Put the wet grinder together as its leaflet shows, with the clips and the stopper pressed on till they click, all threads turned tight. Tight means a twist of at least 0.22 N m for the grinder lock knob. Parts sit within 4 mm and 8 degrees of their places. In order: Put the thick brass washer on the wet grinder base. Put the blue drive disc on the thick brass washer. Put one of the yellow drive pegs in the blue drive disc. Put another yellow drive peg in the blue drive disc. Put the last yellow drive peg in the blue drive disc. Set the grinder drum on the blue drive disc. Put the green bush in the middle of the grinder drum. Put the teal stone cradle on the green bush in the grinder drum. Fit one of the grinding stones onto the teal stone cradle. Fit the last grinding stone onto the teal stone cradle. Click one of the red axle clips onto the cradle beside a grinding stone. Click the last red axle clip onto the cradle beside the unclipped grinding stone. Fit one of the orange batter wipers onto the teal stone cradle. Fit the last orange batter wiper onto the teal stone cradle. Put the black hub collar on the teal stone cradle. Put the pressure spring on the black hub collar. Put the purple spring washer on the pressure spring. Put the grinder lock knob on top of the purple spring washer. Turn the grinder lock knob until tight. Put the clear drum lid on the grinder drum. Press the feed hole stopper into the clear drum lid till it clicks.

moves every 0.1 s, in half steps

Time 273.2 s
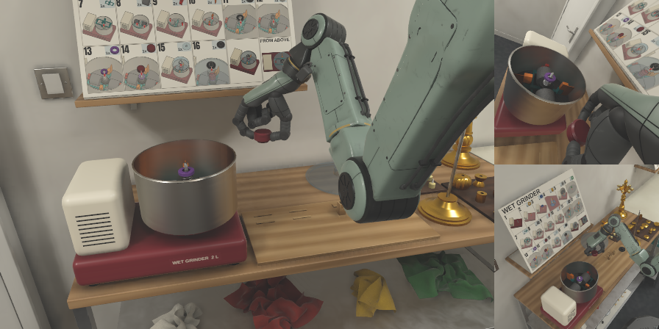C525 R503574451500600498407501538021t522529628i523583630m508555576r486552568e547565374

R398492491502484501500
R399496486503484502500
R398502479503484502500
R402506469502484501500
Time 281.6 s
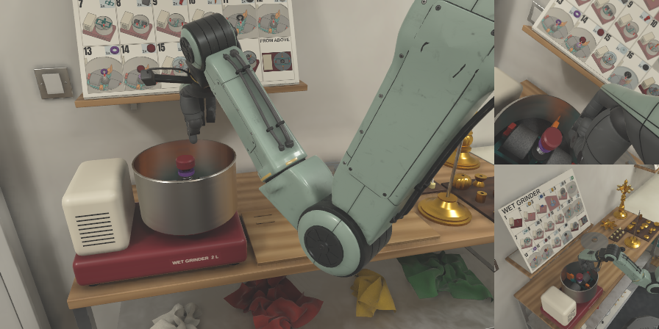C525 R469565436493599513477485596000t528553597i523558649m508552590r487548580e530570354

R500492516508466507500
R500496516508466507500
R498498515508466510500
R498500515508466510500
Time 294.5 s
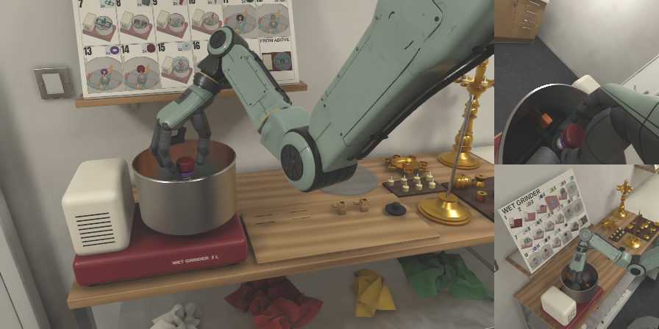C525 R463580436500600500410500457045t520524648i531588650m508588650r487548580e525556384

R500500500t500504500i500496500
Rt500504500i500496500m500495500
Rt500498500i500496500m500501500
Ri500496500m500501500
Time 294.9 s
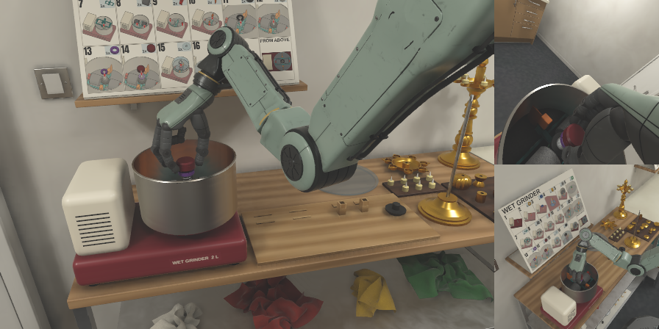C525 R463580436500600500410500457038t520526649i531583650m508584650r487548580e525556384

Ri500499500
Rt500512498i499496499m500493498r500500498
Rt502524495i499490498m500488497r500500496
Rt502530492i499487496m499486495
Rt502523494i499489497m499489496r500500496
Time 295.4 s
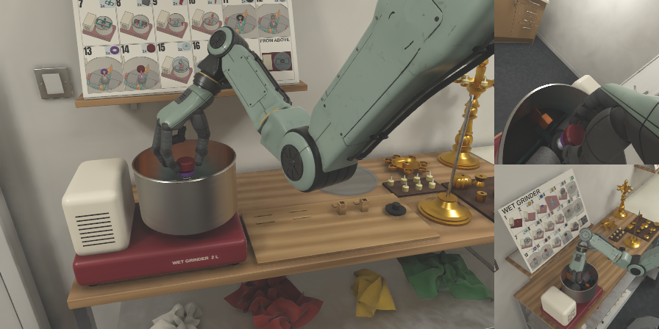C525 R463580436500600500410500457034t520529648i531581650m508582649r487549577e525556384

Rt502523494i498488497m499487496r500500497
Rt502524494m500487496r500500497
Rt502525493r500501497
Rt502526493i499488497r500501497
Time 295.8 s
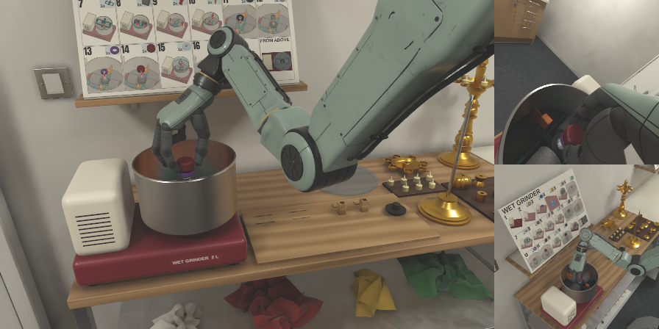C525 R463580436500600500410500457033t520529648i530581650m508582649r487549573e525556384

R500500500500514500500t502527492i499487496m500486495r500501497
R500500500500540500500r500501497
R500500500500564500500t502529491i498486496m499485495r500501497
R500500500501580498500t503530491
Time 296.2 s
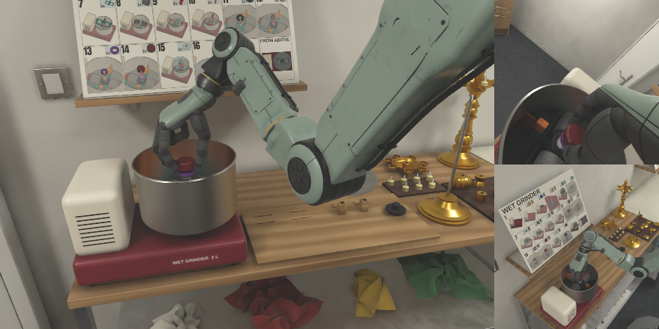C525 R463580436500600499401500484033t519529648i532580650m508582649r486550569e528560378

R500500500501584498500t503533490i497485496m499483494r500501498
R500500500502580501500
R500500500502572501500
R502500501500562500500t505533489
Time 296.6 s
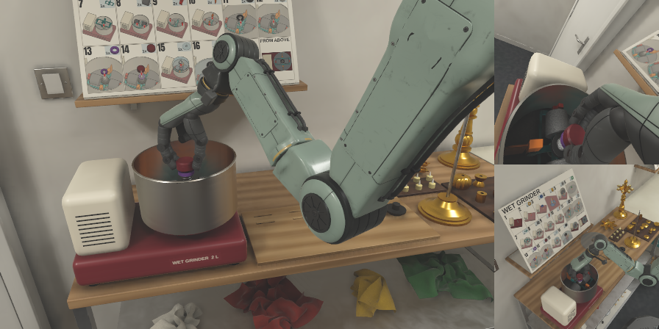C525 R463580436500600500410500543033t518530648i531580650m508583650r486551567e531567365

R502500501500556500500
R502500501501554498500
R502500501501554498500
R502500501500556500500
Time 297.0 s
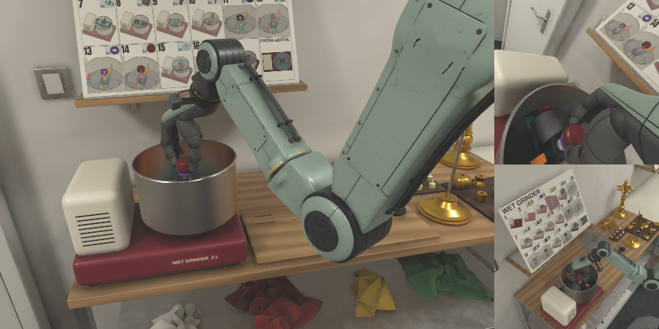C525 R462580436500600500435500576032t517530648i531580650m508583650r486551567e531569359

R503500499500556500500
R504500500501554498500t508532489m499482493
R504500500499554497500
R504500500498556499500
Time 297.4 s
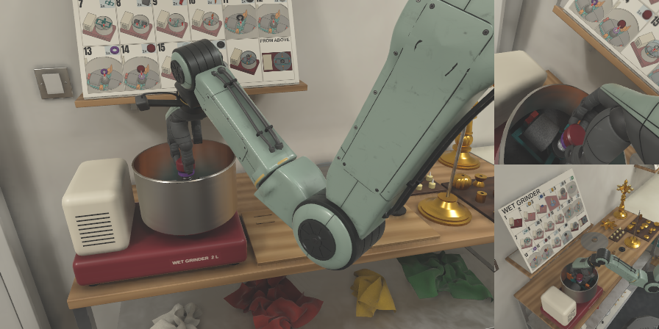C525 R462580436500600500472499596032t516530648i531580650m508583650r486551567e527568356

R504500500498550499500t510532490i497484495m499481493
R504500500499528497500
R505500499499510497500
R505500499498504499500
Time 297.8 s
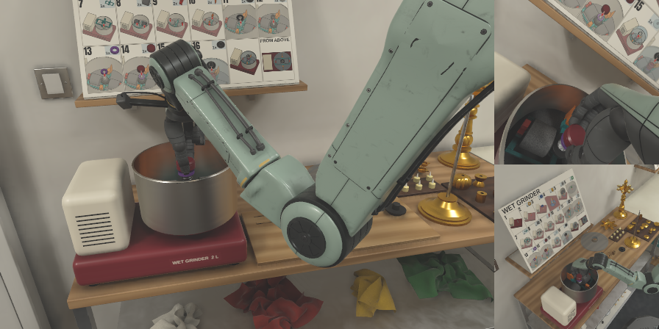C525 R462580436500600501493499600032t515530648i532580650m508583650r486551567e524567356

Rt513532490
R503498499500500500500
hold
hold
Rt514532489
